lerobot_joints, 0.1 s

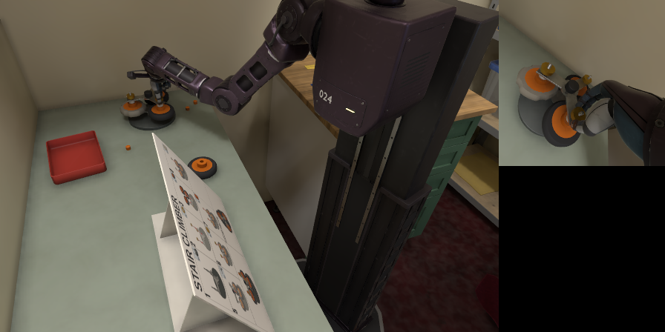R joints 10 32 63 72 -23 -80 49, 199 -679 107, 1 0 -100, -44 -90 -1, 20, tips 11 23 104, 20 56 105, 5 56 105, -9 34 54, -18 33 49. Torso joints 802. Base. Camera 629 372 746, -47 -60 -65, -80 61 2
{"j1.pos": 9.8, "j2.pos": 31.6, "j3.pos": 63.3, "j4.pos": 71.9, "j5.pos": -22.7, "j6.pos": -79.7, "j7.pos": 48.9, "grip.pos": 25, "thumb_x.pos": 11.4, "thumb_y.pos": 23.5, "thumb_z.pos": 104.2, "index_x.pos": 19.5, "index_y.pos": 55.8, "index_z.pos": 104.9, "middle_x.pos": 5.4, "middle_y.pos": 56.0, "middle_z.pos": 104.9, "ring_x.pos": -8.6, "ring_y.pos": 33.7, "ring_z.pos": 54.4, "little_x.pos": -18.1, "little_y.pos": 33.0, "little_z.pos": 48.9, "t1.pos": 801.5, "forward.pos": 0.0, "left.pos": 0.0, "turn_left.pos": 0.0}

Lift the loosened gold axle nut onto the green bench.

{"j1.pos": -0.5, "j2.pos": 31.2, "j3.pos": 65.8, "j4.pos": 77.6, "j5.pos": -0.9, "j6.pos": -71.9, "j7.pos": 23.3, "grip.pos": 5, "thumb_x.pos": 15.1, "thumb_y.pos": 37.9, "thumb_z.pos": 99.8, "index_x.pos": 19.1, "index_y.pos": 49.3, "index_z.pos": 103.5, "middle_x.pos": 5.4, "middle_y.pos": 50.0, "middle_z.pos": 102.4, "ring_x.pos": -8.7, "ring_y.pos": 33.8, "ring_z.pos": 52.1, "little_x.pos": -17.9, "little_y.pos": 32.9, "little_z.pos": 47.9, "t1.pos": 801.6, "forward.pos": 0.1, "left.pos": 0.0, "turn_left.pos": 0.0}
